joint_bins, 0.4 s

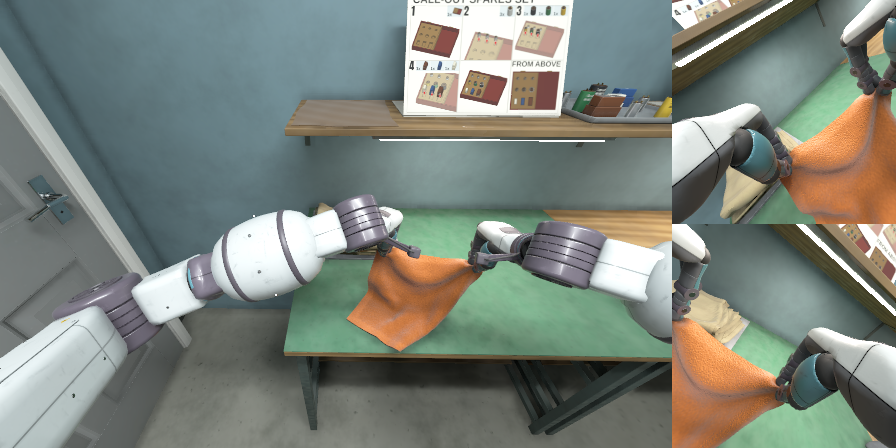R joints 88 76 -71 130 29 -68 75, 665 -348 951, 23 -5 -97, 96 -17 24, 0, tips 21 46 154, 29 66 156, 5 64 155. L joints 88 24 -69 113 26 -76 54, 717 -131 951, 22 -10 -97, -88 41 -25, 0, tips 20 -47 154, 27 -60 154, 6 -64 156. Torso joints 435. Base. Head 0 37. Camera 224 0 1403, 80 0 -60, 0 -100 0

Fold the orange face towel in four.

132 127 132 136 124 128 126 0 128 128 128 128 128 128 128 128 128 129 136 133 146 117 116 141 0 128 128 128 128 128 128 128 128 128 128 128 128 128 128 128
